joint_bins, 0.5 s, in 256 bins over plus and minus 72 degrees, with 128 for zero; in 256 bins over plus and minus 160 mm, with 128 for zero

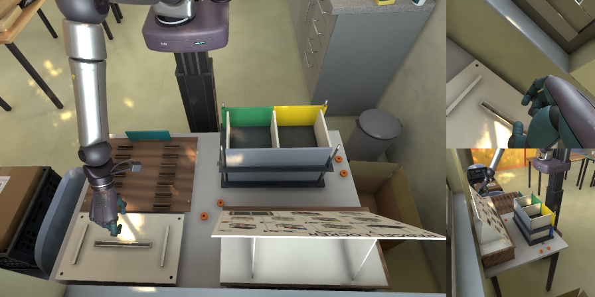R joints 17 73 -2 76 -73 -14 57, 661 -142 169, -1 1 -100, 100 4 -1, 16, tips 17 25 106, 17 69 108, 6 43 75, -10 40 67, -21 39 59. Torso joints 925. Base. Camera 921 216 917, -57 -7 -82, -3 100 -6

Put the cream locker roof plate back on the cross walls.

129 159 122 88 96 124 165 43 128 128 128 128 128 128 128 128 128 128 128 128 128 128 128 128 128 128 128
